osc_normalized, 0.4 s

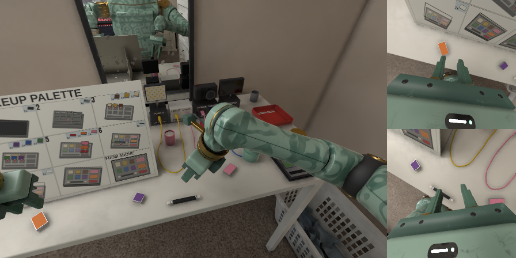R 525 -96 83, 28 29 -91, 67 -74 -3, 44. L 502 278 108, 29 3 -96, 7 -100 -1, 29. Base. Camera 211 -21 488, 76 -19 -62, -25 -97 0

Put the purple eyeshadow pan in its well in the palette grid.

[-0.005, 0.632, -0.040, -0.064, 0.047, 0.343, 0.21, 0.004, 0.001, -0.002, 0.000, 0.000, 0.000, 0.48, 0.000, 0.000, 0.000]
